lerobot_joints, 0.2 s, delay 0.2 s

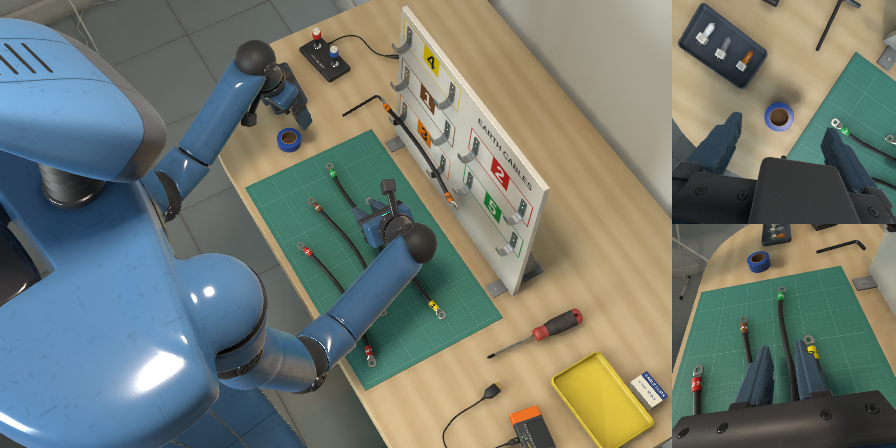R joints -10 15 79 50 -78 105, 547 40 821, 12 78 -62, 99 -15 0, 27. L joints 12 14 105 2 -103 1, 552 307 877, 27 3 -96, 20 -98 3, 94. Torso joints 651. Base. Camera -117 -750 2544, 30 40 -86, 78 -62 -2
{"right_j1.pos": -10.5, "right_j2.pos": 14.8, "right_j3.pos": 79.1, "right_j4.pos": 49.7, "right_j5.pos": -77.5, "right_j6.pos": 105.2, "right_grip.pos": 29, "left_j1.pos": 11.7, "left_j2.pos": 14.0, "left_j3.pos": 104.7, "left_j4.pos": 1.6, "left_j5.pos": -102.9, "left_j6.pos": 0.6, "left_grip.pos": 100, "t1.pos": 651.3, "forward.pos": 0.0, "left.pos": 0.0, "turn_left.pos": 0.0}

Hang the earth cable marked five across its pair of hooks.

{"right_j1.pos": -10.7, "right_j2.pos": 16.6, "right_j3.pos": 70.8, "right_j4.pos": 51.2, "right_j5.pos": -74.4, "right_j6.pos": 99.3, "right_grip.pos": 29, "left_j1.pos": 11.7, "left_j2.pos": 14.0, "left_j3.pos": 104.7, "left_j4.pos": 1.6, "left_j5.pos": -103.0, "left_j6.pos": 0.6, "left_grip.pos": 100, "t1.pos": 651.3, "forward.pos": 0.1, "left.pos": 0.0, "turn_left.pos": 0.0}
